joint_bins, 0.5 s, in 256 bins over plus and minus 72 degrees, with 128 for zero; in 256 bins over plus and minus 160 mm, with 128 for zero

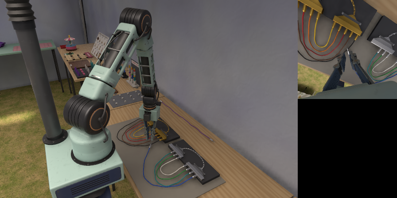R joints -28 43 6 121 -15 18 3, 363 222 76, -1 -1 -100, 69 -72 0, 16. Torso joints 446. Base. Camera -49 -586 791, 40 79 -47, 89 -46 -1

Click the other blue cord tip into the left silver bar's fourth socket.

127 136 125 128 126 121 127 30 128 128 128 128
